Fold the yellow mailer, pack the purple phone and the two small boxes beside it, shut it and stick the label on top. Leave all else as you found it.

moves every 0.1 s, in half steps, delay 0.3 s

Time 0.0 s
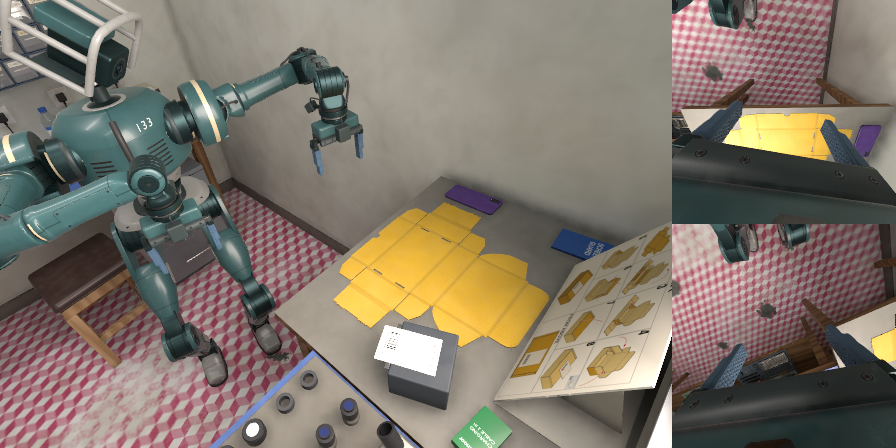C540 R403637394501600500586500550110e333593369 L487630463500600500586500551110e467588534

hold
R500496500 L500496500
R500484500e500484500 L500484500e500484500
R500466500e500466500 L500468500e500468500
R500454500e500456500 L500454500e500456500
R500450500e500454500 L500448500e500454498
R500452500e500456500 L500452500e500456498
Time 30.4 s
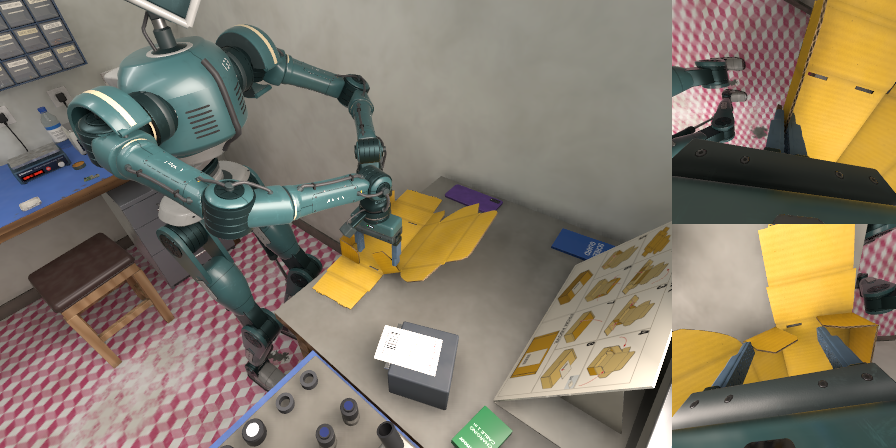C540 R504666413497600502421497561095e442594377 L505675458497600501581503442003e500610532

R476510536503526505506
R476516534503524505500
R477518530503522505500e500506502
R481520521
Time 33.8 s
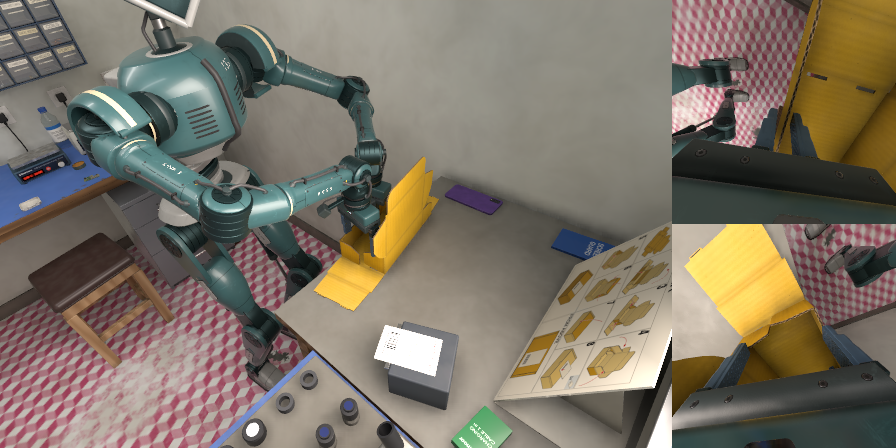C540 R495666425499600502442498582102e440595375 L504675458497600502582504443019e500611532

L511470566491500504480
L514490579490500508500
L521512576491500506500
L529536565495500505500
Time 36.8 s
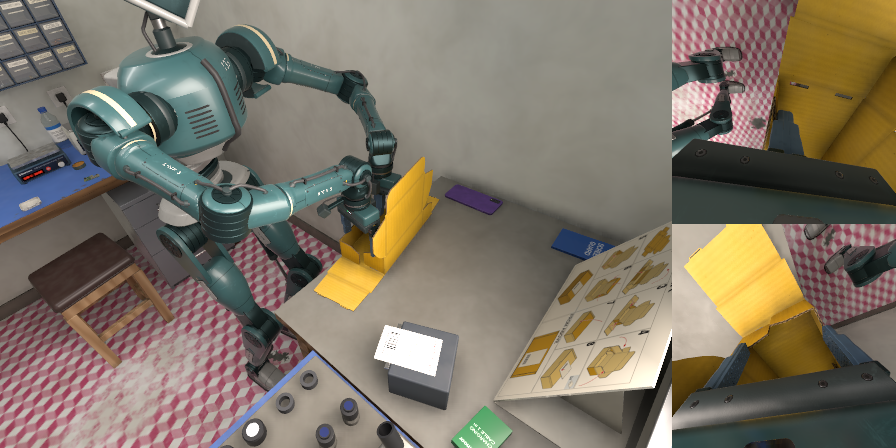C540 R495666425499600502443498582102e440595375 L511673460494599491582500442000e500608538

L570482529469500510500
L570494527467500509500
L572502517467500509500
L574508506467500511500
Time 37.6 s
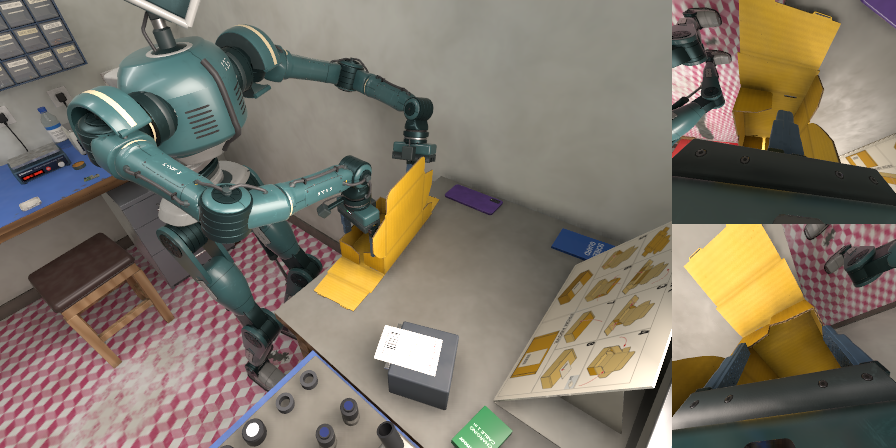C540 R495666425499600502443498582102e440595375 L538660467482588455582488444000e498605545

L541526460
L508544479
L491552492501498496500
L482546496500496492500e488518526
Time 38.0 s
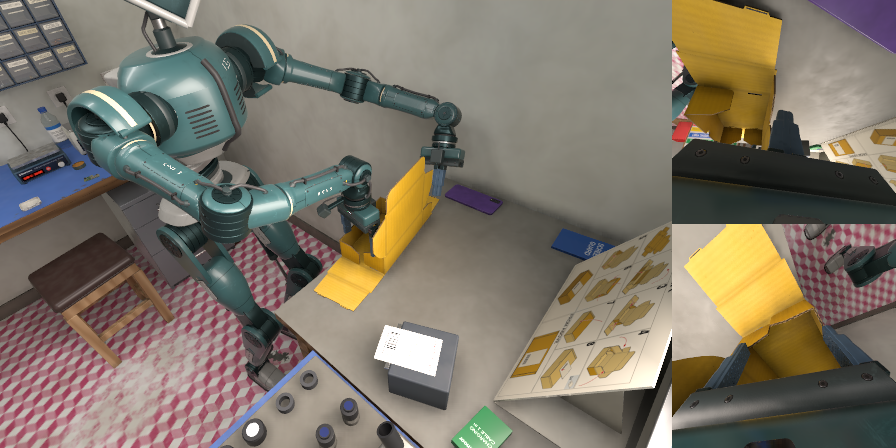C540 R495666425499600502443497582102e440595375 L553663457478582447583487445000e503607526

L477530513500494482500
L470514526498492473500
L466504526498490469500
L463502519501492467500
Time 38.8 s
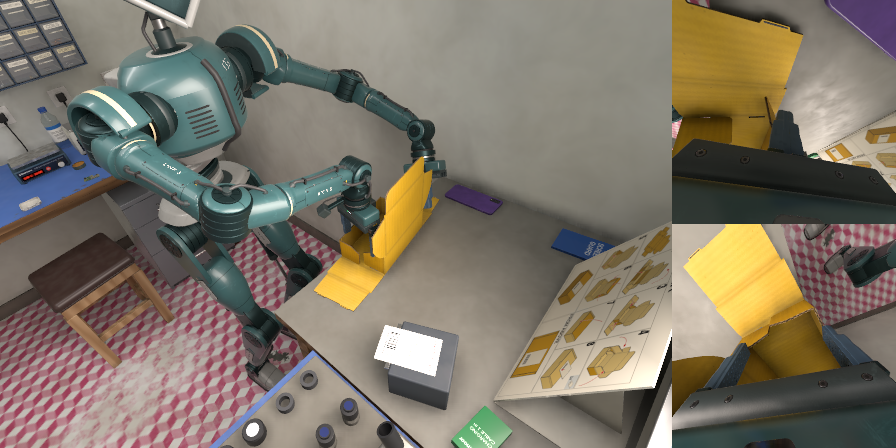C540 R495666425499600503443497582102e440595375 L543673462508585447580463452000e494609550

L461502473524494483500
L467502464521494486500
L479500455510496490500
L488502448501498494500
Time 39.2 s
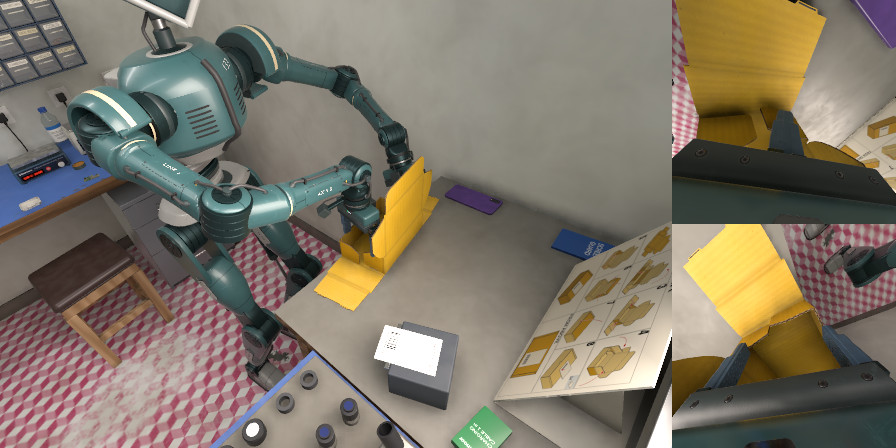C540 R495666425499600503443497582102e440595375 L534673460526588461575456450000e493610549

L501502447499498496500
L510502451497500495500
L511502470
L504496493
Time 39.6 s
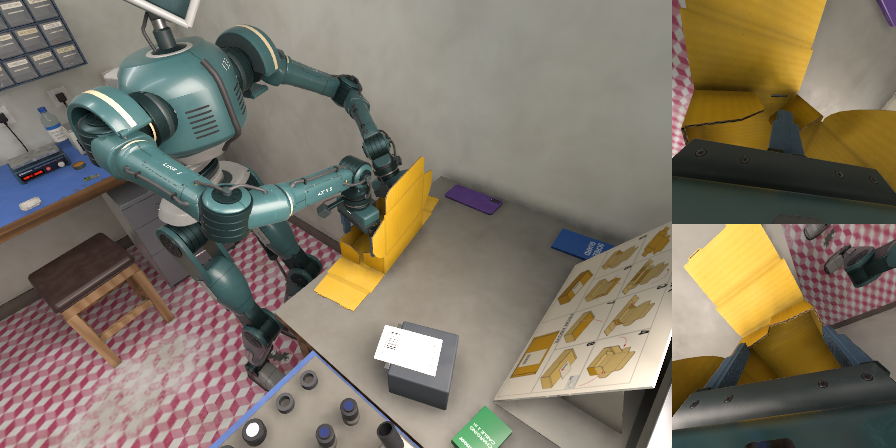C540 R495666425499600503443497582102e440595375 L530673450534588467573453450000e495615539

L486468517
L472438537500498502500
L469438549495488505500
L477456552491476506500
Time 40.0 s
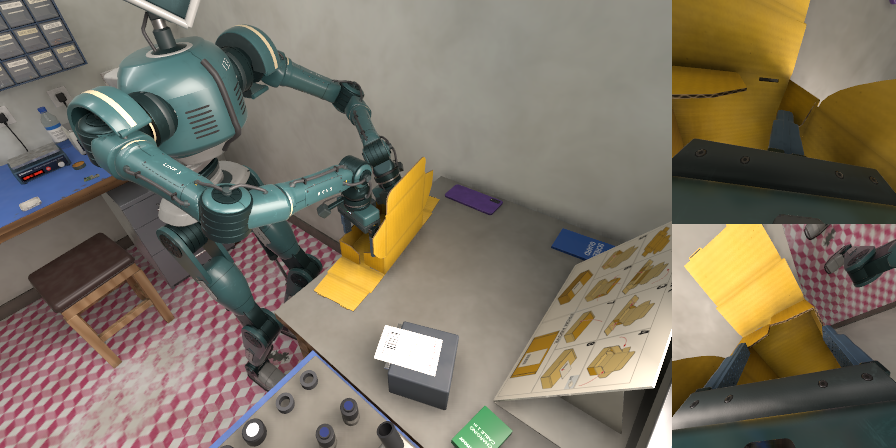C540 R495666425499600502443498582102e440595375 L530672445535587466572451450000e495615538

L486478548486470507500
L493492543484468509500
L496498540484466509500
L496498538484466509500
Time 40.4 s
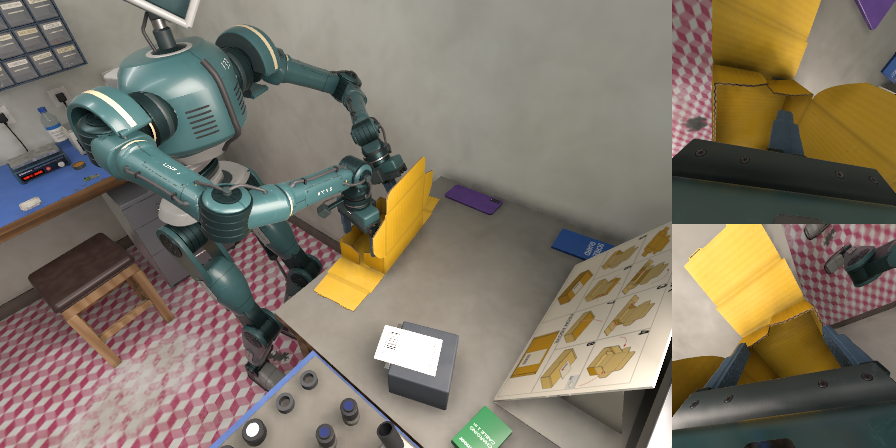C540 R495666425499600502443497582102e440595375 L524660456537586466578451462000e493610550

L496498538484466509500
L498498538486466507500
L498500538484466507500e482482535
L498502538484466507500
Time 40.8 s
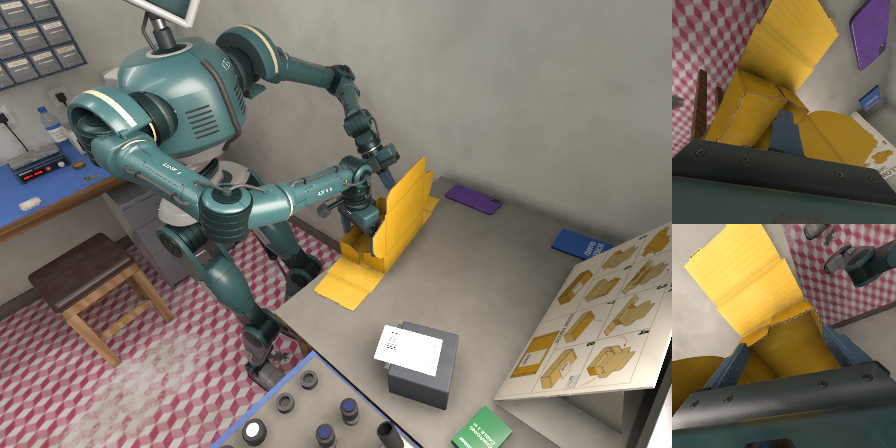C540 R495666425499600502443497582102e440595375 L522659465541584465588453490000e488608559

L498510540482468508500
L498518540480468508500
L501528543478470508500
L503534544478470508500
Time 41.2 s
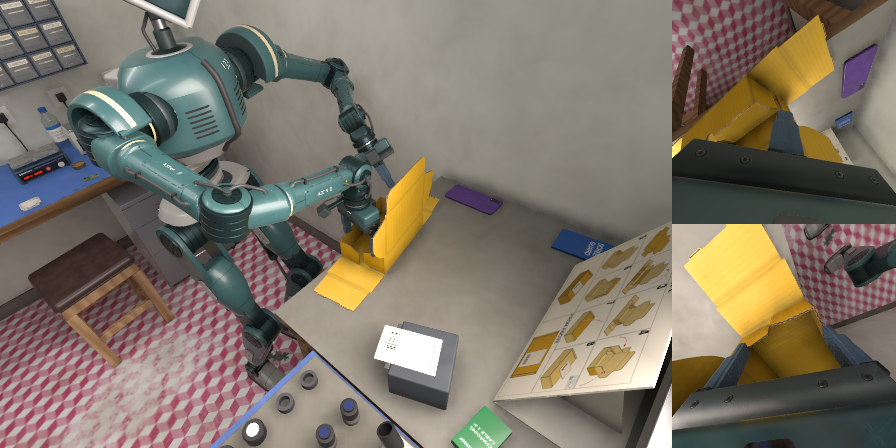C540 R495666425499600502443497582102e440595375 L522658473546582466589458518000e483605567

L503538544478470510500
L503538544476472509500
L503540544476472507500
L503540544476472507500
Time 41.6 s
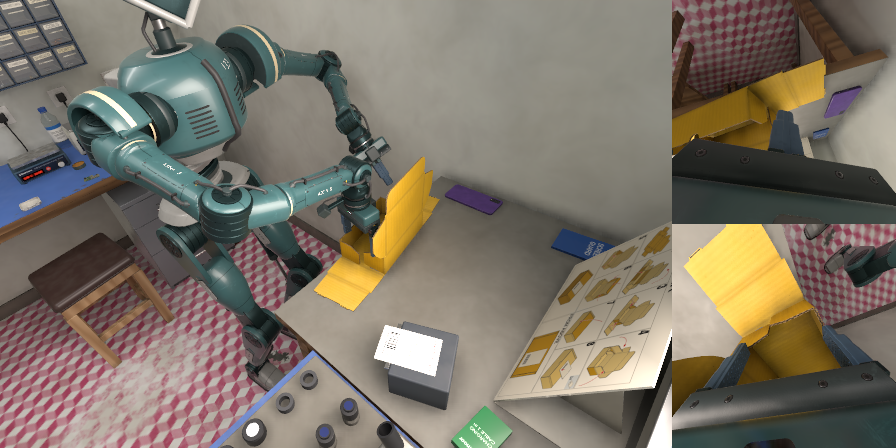C540 R495666425499600502443497582102e440595375 L521664483550579463584468545000e477600575

L505544542476470507500
L508550539476470509500
L517566526477472512500
L523578515479474510500
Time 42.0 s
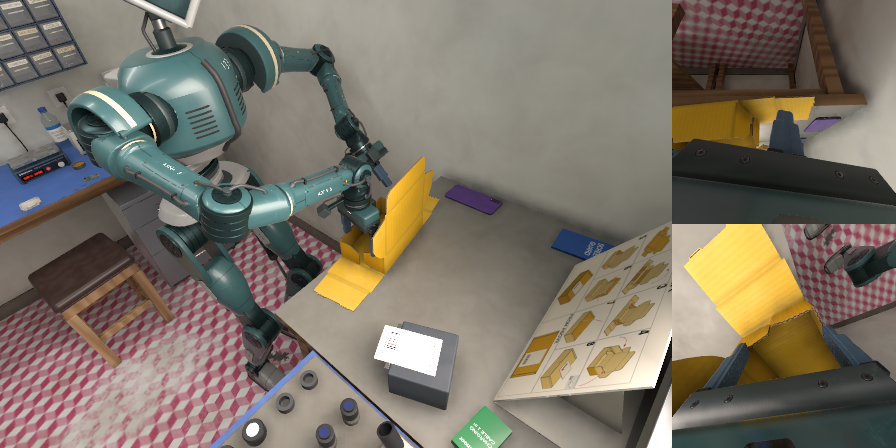C540 R495666425499600502443497582102e440595375 L522673493554574460573483566000e472598579

L515554505487484505500
hold
L502502498
hold
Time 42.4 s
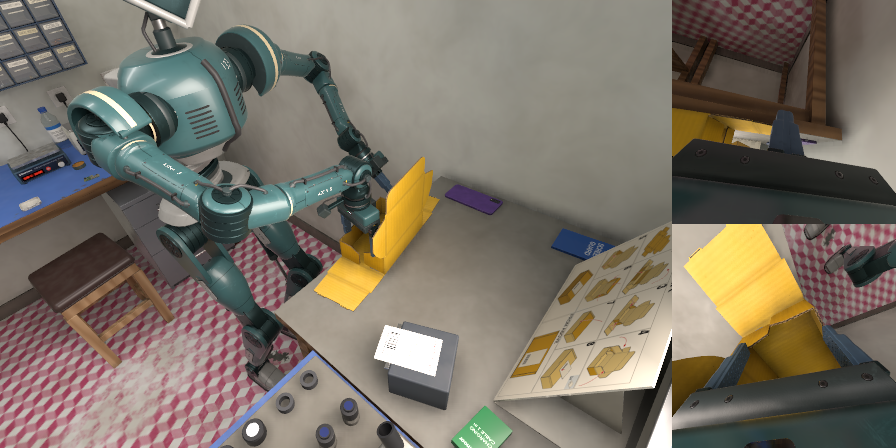C540 R495666425499600502443497582102e440595375 L525687498557571459559499581000e467607578

L507502497
L524502485
L541500472500498502500
L536482473
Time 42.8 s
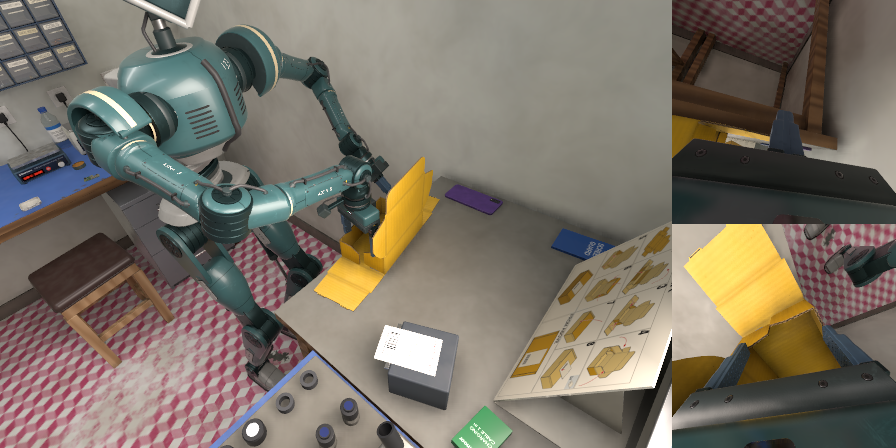C540 R495666425499600502443497582102e440595375 L526688498558570459559500581000e467608578

L519462479
L503450484500502502500
L494442480495504503500
L487442475491506506500
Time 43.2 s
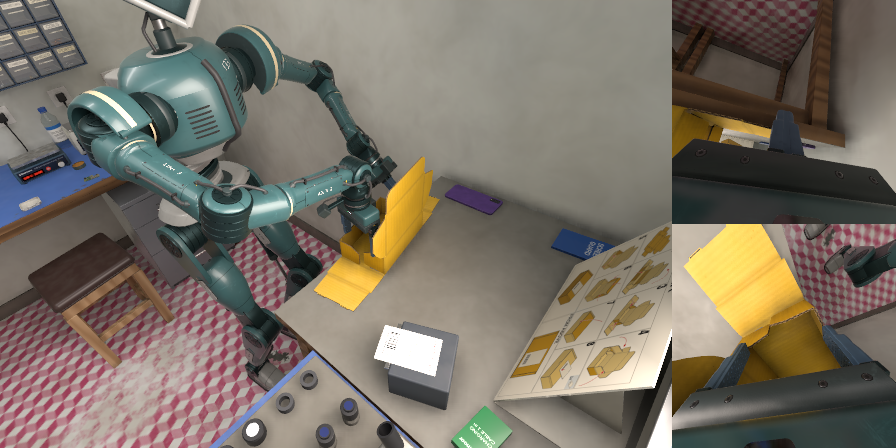C540 R495666425499600502443497582102e440595375 L532684493557571459558500582000e471608575

L484446470488506510500
L481450465486506509500
L477452462483508511500
L476456460481510512500
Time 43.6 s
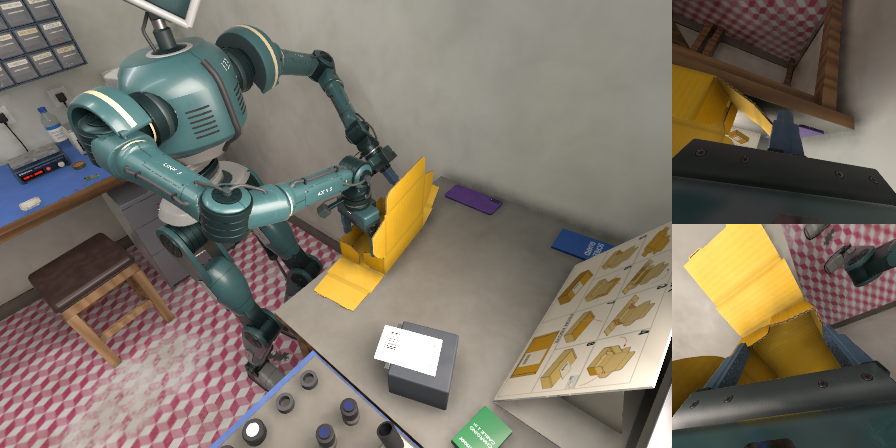C540 R495666425499600502443497582102e440595375 L529672489553571453560508579000e474600577

L474460458481510512500
L473468455480510516500
L475474452481510521510
L498482453493510523507
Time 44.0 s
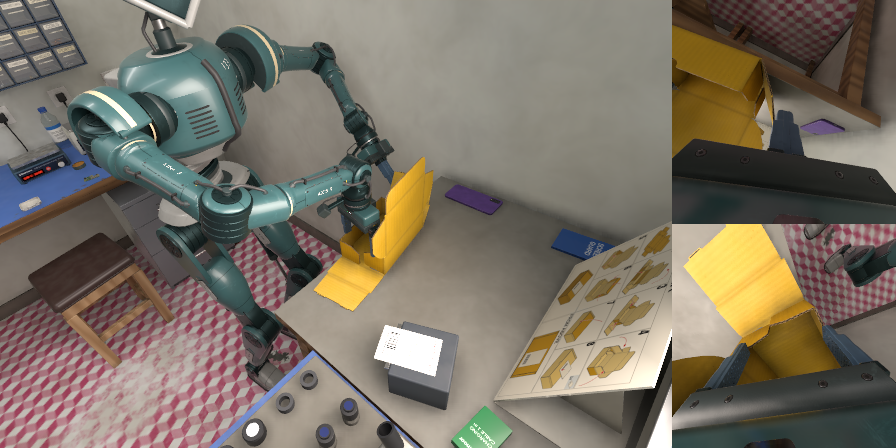C540 R495666425499600503443497582102e440595375 L524662480543568441564523573000e475596578

L522488454505508526507
L540492455515508526500
L548496459521508527509e552526435
L547496461523506525500
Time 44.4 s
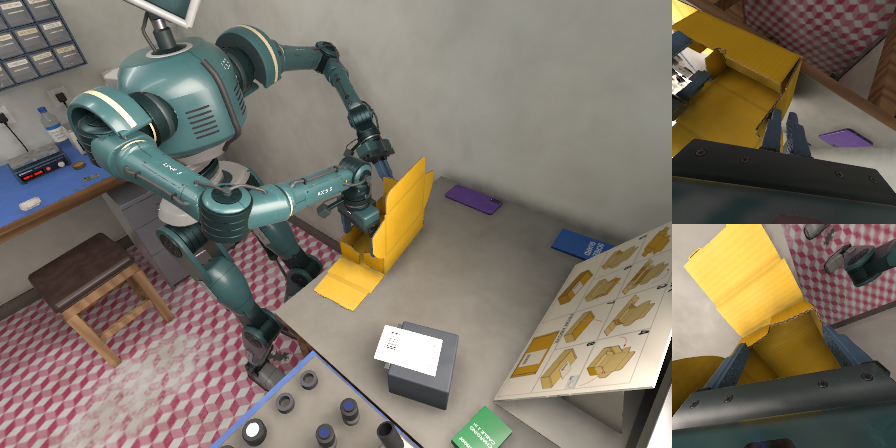C540 R495666425499600503443497582102e440595375 L523657471527571435564537567004e481597573

L542496464522506523510
L525504470516504520500
L507508475511502515511
L496514481508502512500
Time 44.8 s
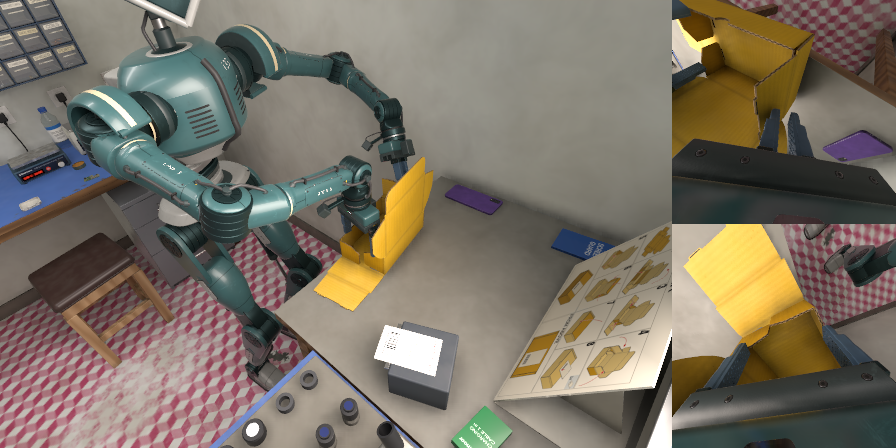C540 R495666425499600503443497582102e440595375 L532656462509584446560538570022e492602558

L494512480504502509511
L493516484505502507500
L493520484503500505512
L496526489503500503500
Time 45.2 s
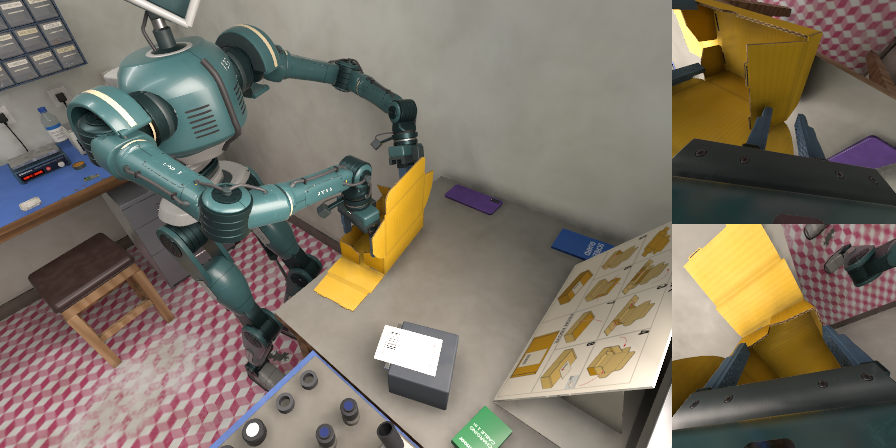C540 R495666425499600502443497582102e440595375 L532658458500588452558539571041e496605550

L498530491504498499505
L497536493510496490500
L495540493514492483494
L493538492516490475500
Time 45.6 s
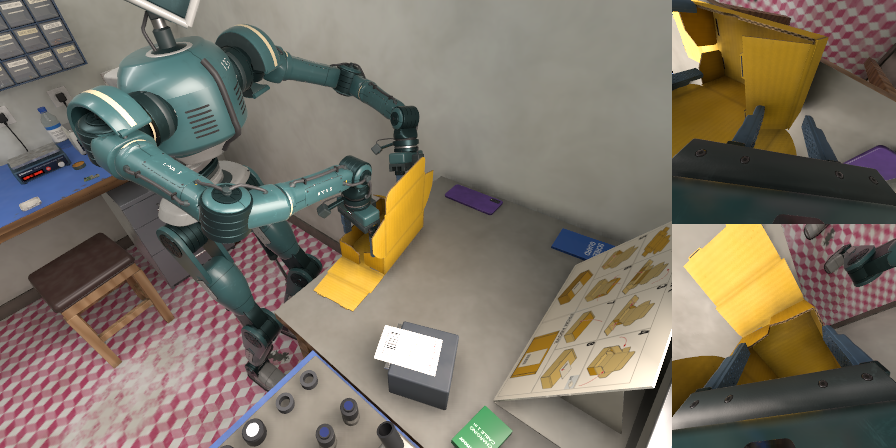C540 R495666425499600503443497582102e440595375 L530662456498589454558538572056e496607547

L495532493514490470494
L497528495509492469500
L500530498503494466493
L503532503497496465500
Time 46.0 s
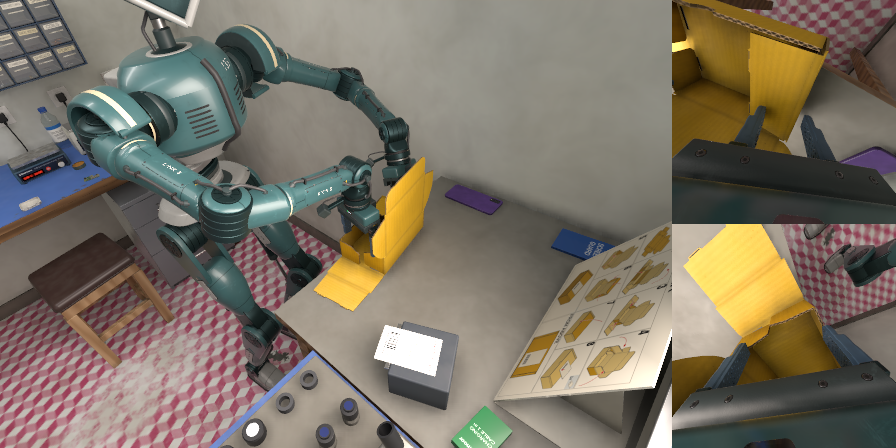C540 R495666425499600503443497582102e440595375 L529669454517592464558520579048e496610545

L505532505494496468490e481520514
L507526508495498474500
L505520507498500481490
L506514509501500488500
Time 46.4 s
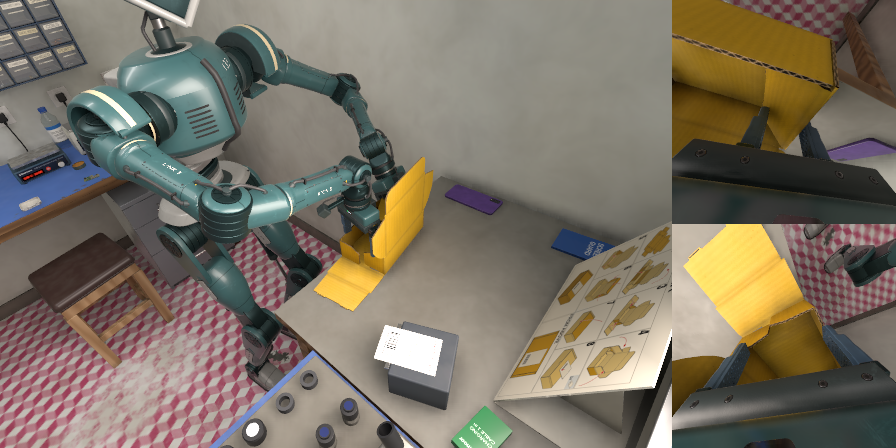C540 R495666425499600503443497582102e440595375 L530674455541584464558506581033e492614547

L504510509502500492490
L507510514503500497490
L509510516504500501490
L507510514504498501490
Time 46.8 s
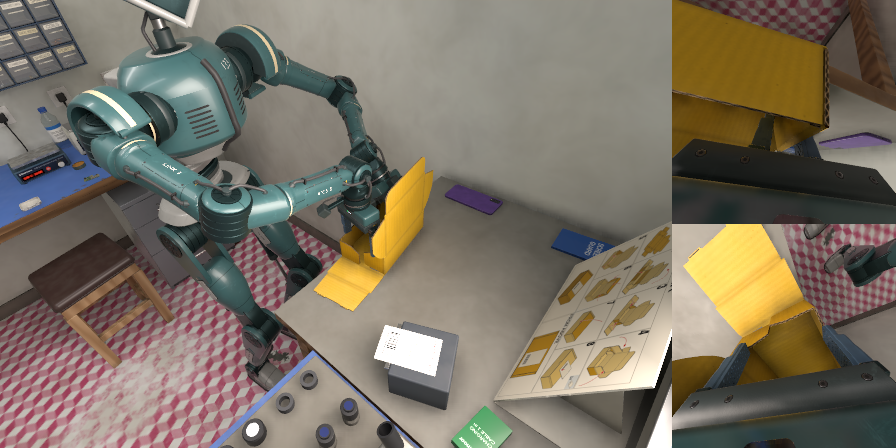C540 R495666425499600503443497582102e440595375 L530675456551578462558501581023e490616549

L506510511506498499491
L504510509506498499492
L504512509506500499493
L503512507506500501494
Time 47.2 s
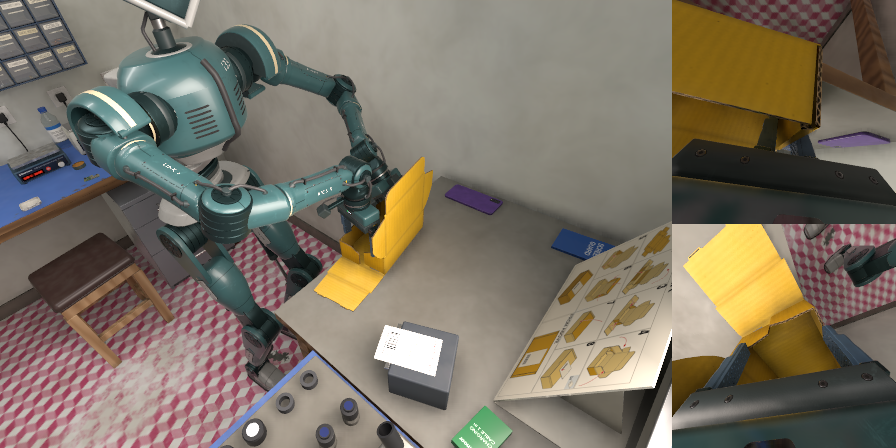C540 R495666425499600503443497582102e440595375 L531675457551577461558502581015e489615550

L501512504504498501495
L501510504503498503495
hold
hold
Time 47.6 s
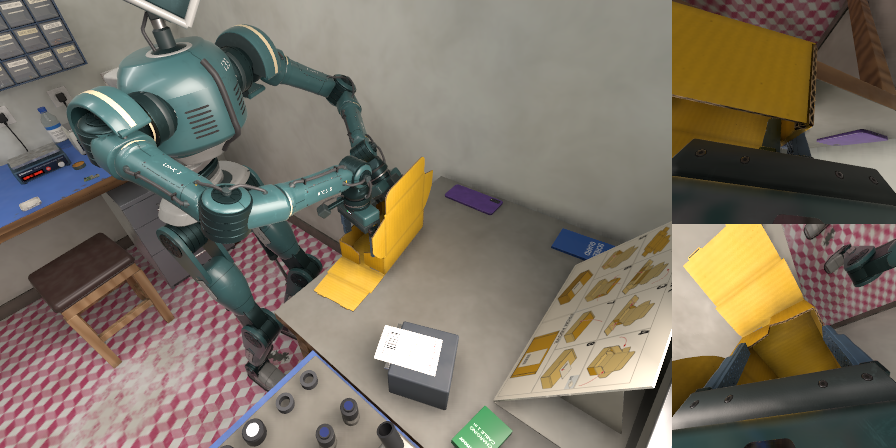C540 R495666425499600503443497582102e440595375 L531675457552577463558500581009e489615550

L501510504501500504510
L501510504501500504506
hold
hold
L502504498
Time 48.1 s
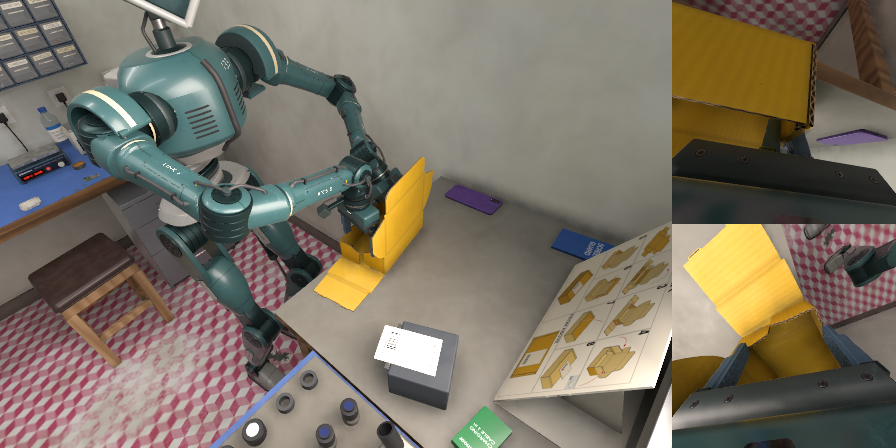C540 R495666425499600503443497582102e440595375 L531676458551578463558500581015e489615550

L502512498
L503522497
L502528498
L502528498
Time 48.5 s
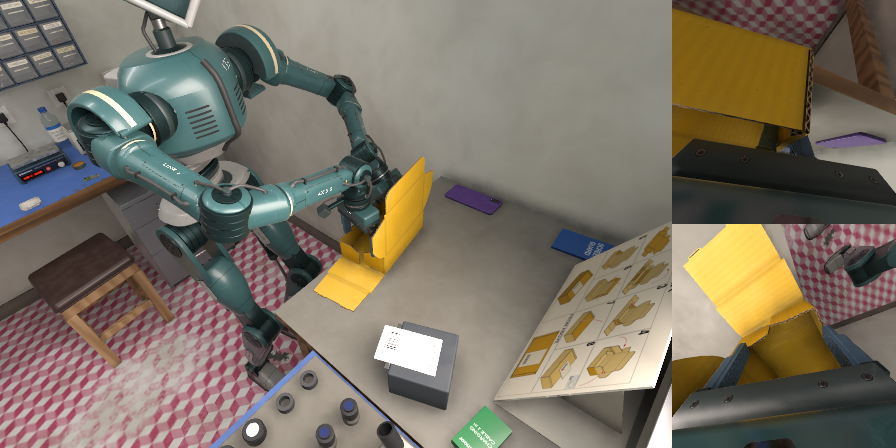C540 R495666425499600503443497582102e440595375 L531677458551578463558500581014e489616550

L502528500
L504522501
L504504501500500498500
L504486499499500496485
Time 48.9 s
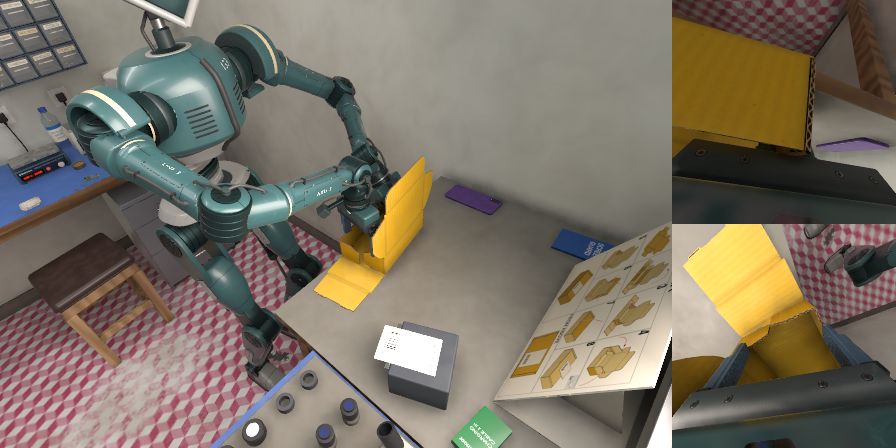C540 R495666425499600503443497582102e440595375 L531679457550578463558501581014e489617549

L503484497
L502490498498500498500
hold
hold
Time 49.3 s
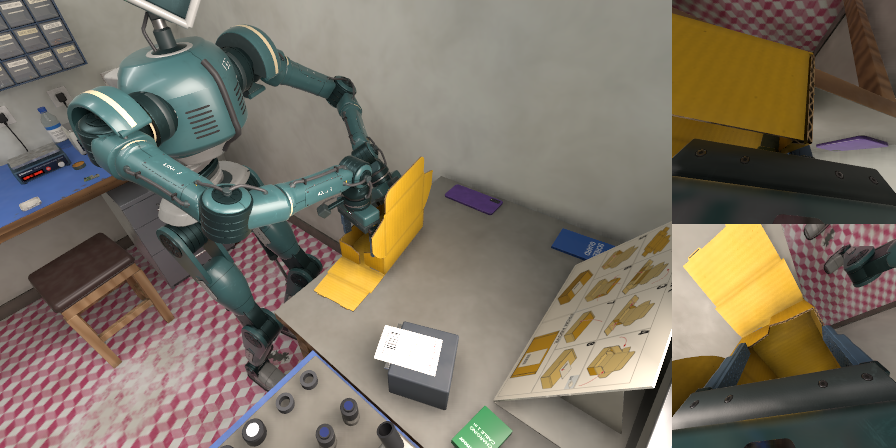C540 R495666425499600503443497582102e440595375 L531677457550579464558500581009e489616549

hold
R499502496
R499480496
R498460498
R498450500500500500487
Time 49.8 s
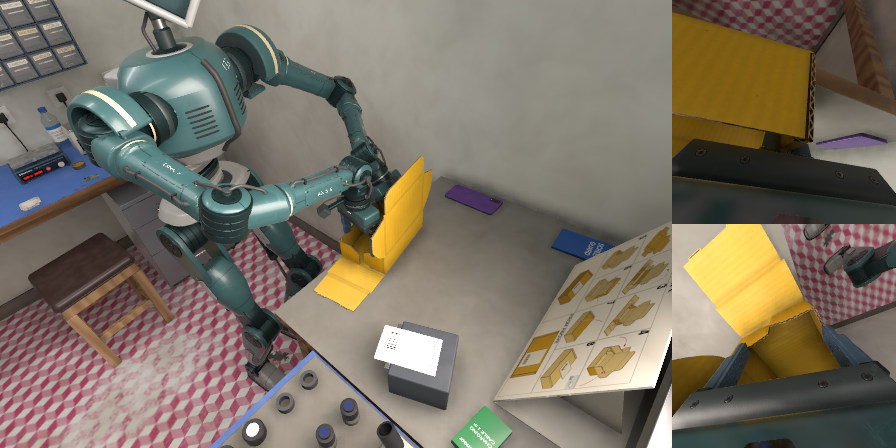C540 R495666424499600502443497582102e440595375 L531677457551578464559499581009e489616549

R491468494499504496500
R483488486498510489475e482484470 L500502498500498500500
R477496481497512487500
R477496481497514487481
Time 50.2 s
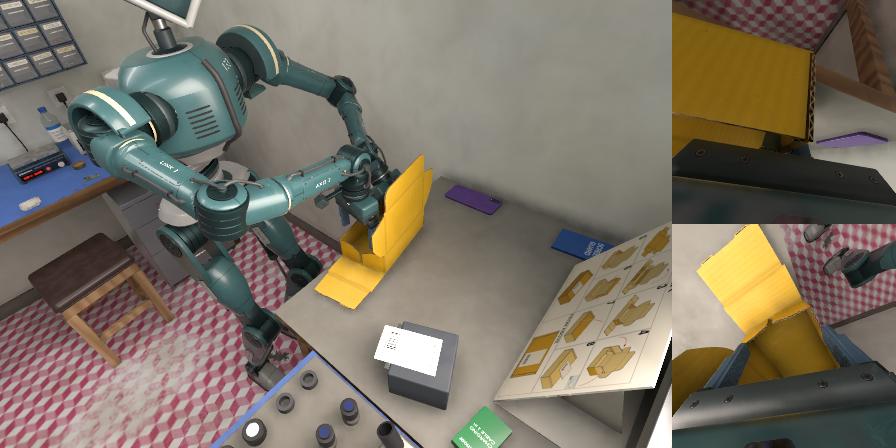C540 R494658423500600502444499583092e439591372 L532676457551578463559500581009e489616550

R479496481497514487500
R477498481497512487484
R477498481497512487500
R477498483496514489484
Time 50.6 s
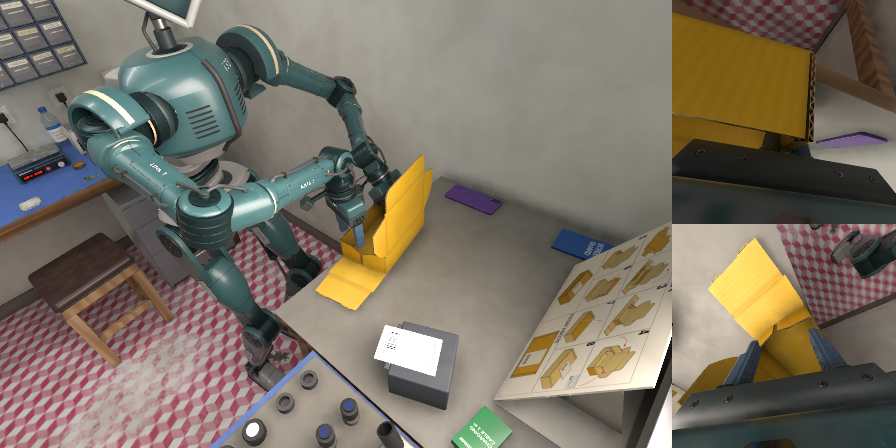C540 R489657419510599499452506588064e434589365 L532676457551578464558500582009e489616549

R477498483497514487500
R475500482497516485485
R471504484497520483500
R466510487498524481492
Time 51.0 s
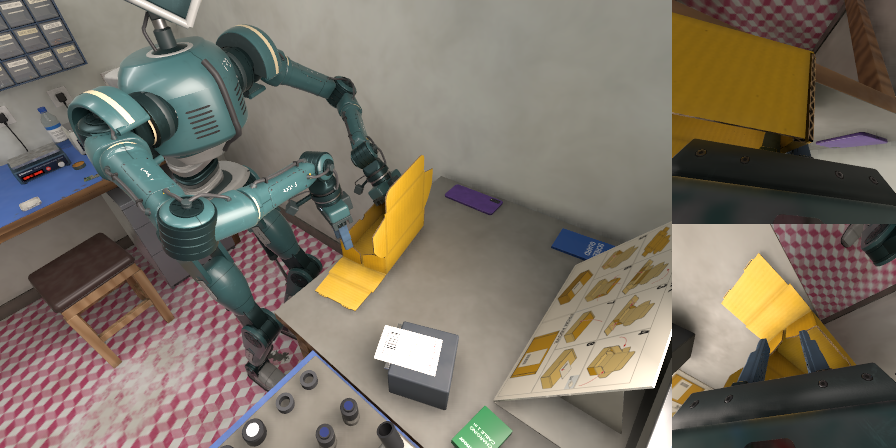C540 R485656415520598495462513592040e429589359 L532677457551578464558500582009e489616549

R465516491498528481500
R466520495498530479495
R468522497498530479500
R465524499500530480496 L500500500500500502500
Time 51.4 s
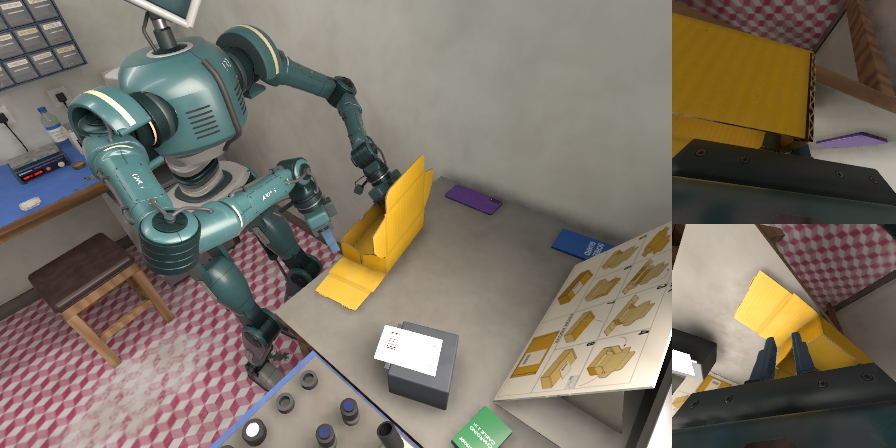C540 R478658412532594489481518597023e422592355 L532677457551578464558500582009e489616549

R465524499500530480500e483534503 L500500502495500505500
R465524499501530478496 L502498502488500508500
R467522499499530477500 L501498504486500509500
R467522499498530479500 L503498503488500510500
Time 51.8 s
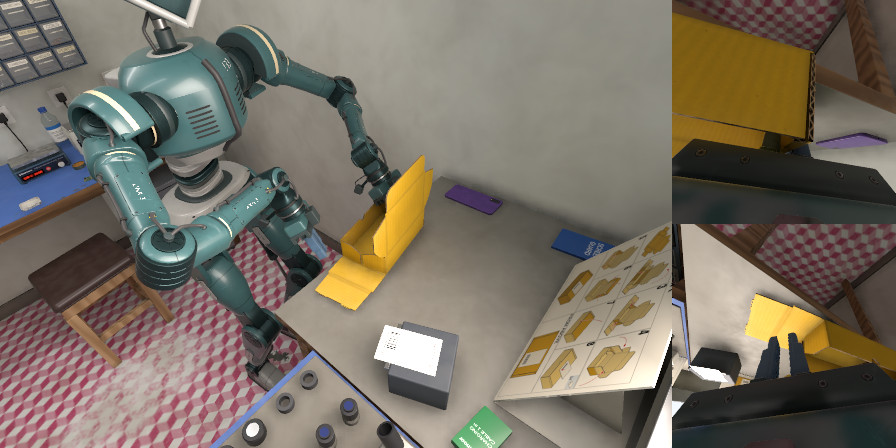C540 R470663412543588480507519598014e418600355 L532676457550578463558502582009e489616550

R467522499500530480500
R467524499500530480491 L502498500498500502500
R472526496501528478500 L500500500498500500500
R479532493503528478500e484538517
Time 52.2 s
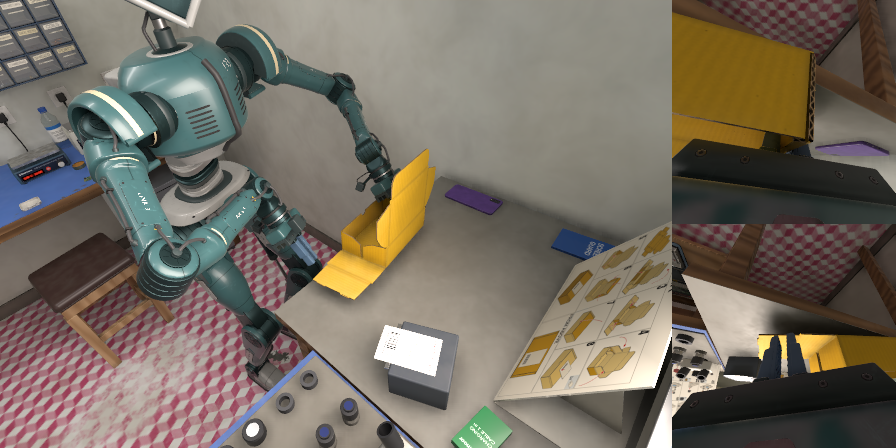C540 R463667412551580469532515594010e414610357 L532676458545578457557512581009e489614552

R492542488507528479500e483532515 L500500500
R505546485510526480500e479530512
R506532489507516487500e484518507 Le504494499
hold
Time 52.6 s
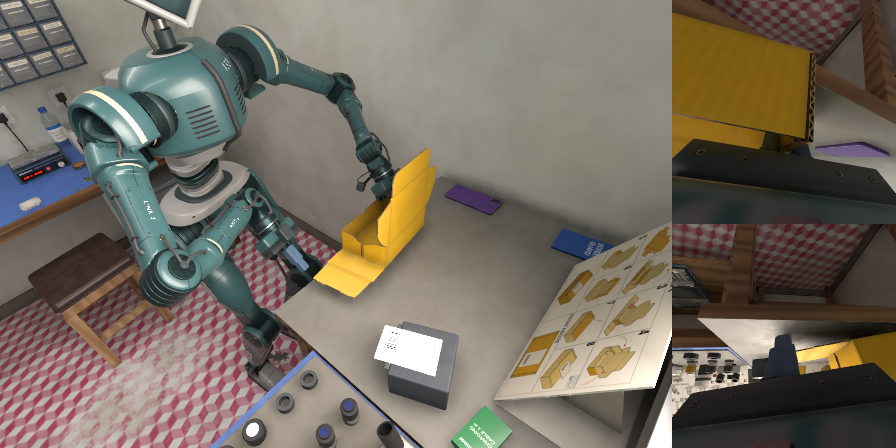C540 R459675410556573460553506584000e410618361 L532676458545577456557512581009e489614553

hold
hold
hold
L498500500
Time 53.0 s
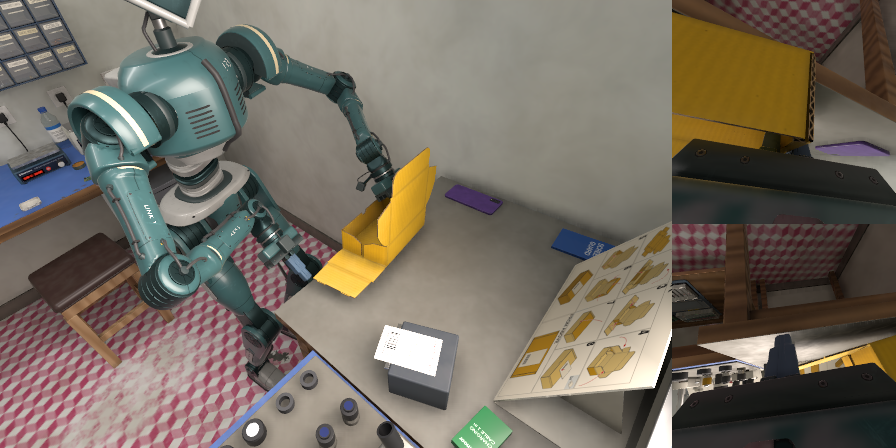C540 R460679409557571458559500581000e408621362 L532676458546577456557512581009e489613552

L496500499
L496498501
hold
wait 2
R517500489
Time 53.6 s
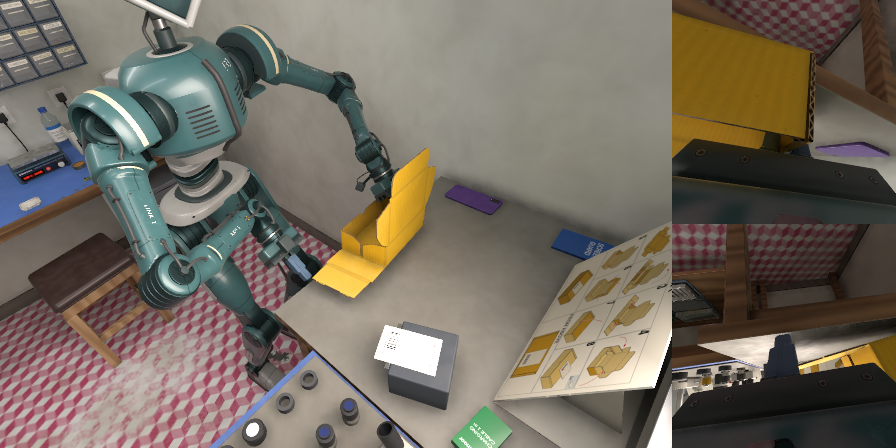C540 R460679409557571458559500581000e408620362 L531676458546577456557512581009e489613553

R533502478
R540502474
R539498480502498498500e508482490
R529478496507496495500e508480490
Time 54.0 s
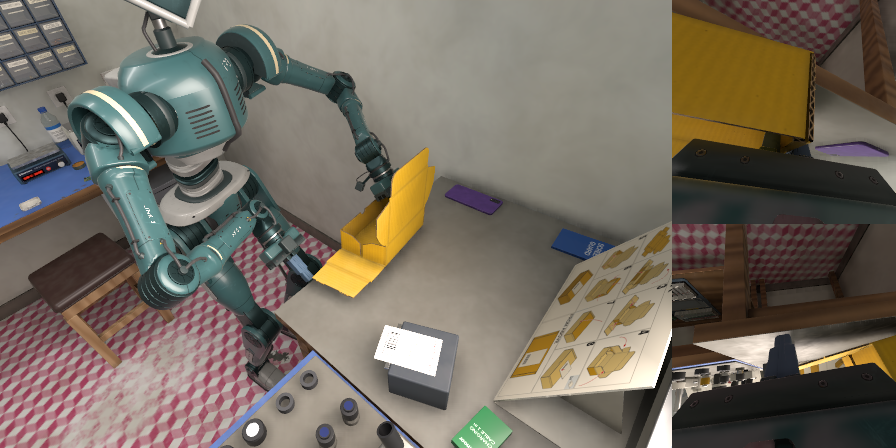C540 R463679406557571458559500581000e408619361 L531676458546577456557512581009e489613553

R521458515510496492500e506482491
R519450528512494490500 L498500498502500498500
R522452531512492490500 L497504497507500495500
R526454534515492489500 L497504497509502494500
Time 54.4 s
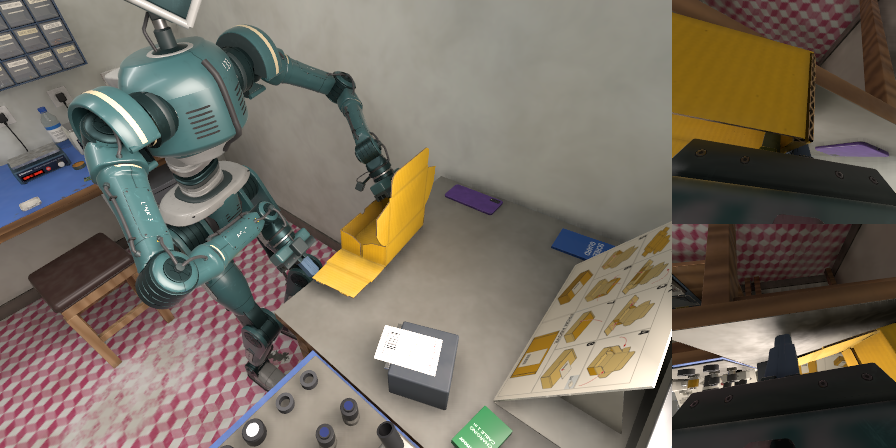C540 R470674405560571462557495582000e409615359 L532676458546577456557512581009e489613553

R527456536515492487500 L497504497510502492500
R531460539517492485500e511490498 L497504497510502492500
R533466540519490486500e511490498 L498504500510502492500
R537472538525488489500e505490495
